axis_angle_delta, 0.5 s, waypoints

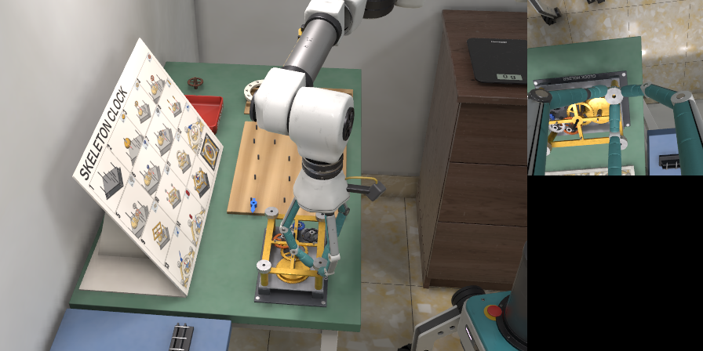R 576 158 85, -1 0 -100, 77 64 0, 18, tips 0 -17 198, 13 7 199, -12 6 198. Base. Camera 770 931 946, -10 -76 -65, -99 15 -2

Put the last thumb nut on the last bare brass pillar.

position: 0.1 0.0 -0.4; rotation: 0.08 0.19 0.98 6.8; gripper: 0.3; thumb: 0.0 1.8 -0.6; index: -2.0 -1.6 -1.0; middle: 1.9 -1.4 -0.9
base: 0.0 0.0 0.0
